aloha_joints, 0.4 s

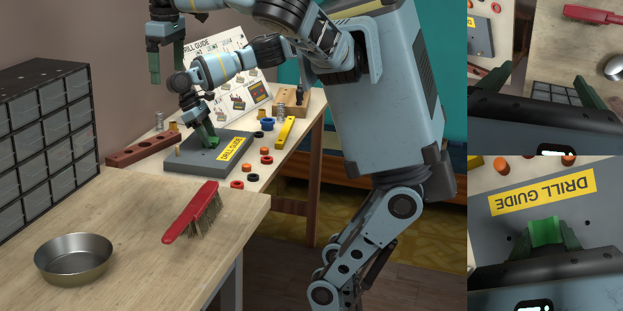R joints 93 -6 -90 37 97 -99 41, 488 -3 55, -50 -2 -87, -5 100 1, 48. L joints 8 122 23 101 122 -91 22, 408 438 404, 0 0 -100, 0 100 0, 110. Torso joints 455. Base. Camera -208 1657 786, 32 -86 -40, -94 -35 0
[0.146, 2.132, 0.401, 1.767, 2.136, -1.594, 0.380, 1.00, 1.618, -0.110, -1.574, 0.641, 1.699, -1.736, 0.708, 0.44, 0.455, 0.000, 0.000, 0.000]

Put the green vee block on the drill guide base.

[0.145, 2.132, 0.400, 1.767, 2.136, -1.593, 0.380, 1.00, 1.617, -0.110, -1.574, 0.639, 1.699, -1.735, 0.707, 0.55, 0.455, 0.000, 0.000, 0.000]
